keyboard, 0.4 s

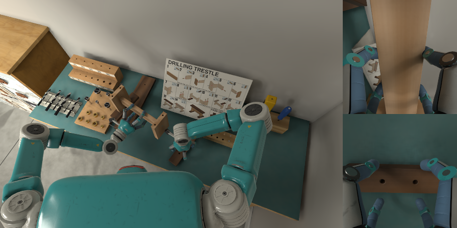R -7 990 286, 0 100 0, 99 0 16, 86, tips 0 -50 123, 49 0 123, 0 49 123, -50 0 123. L -215 864 433, 58 2 82, -56 -71 42, 78, tips 0 48 123, 44 0 123, 0 -43 122, -49 0 122. Base. Camera 1025, -6 90 44, 100 7 0

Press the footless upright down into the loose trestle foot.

R> a1 r81 w1 x1 ring 1 0 0 L> x15
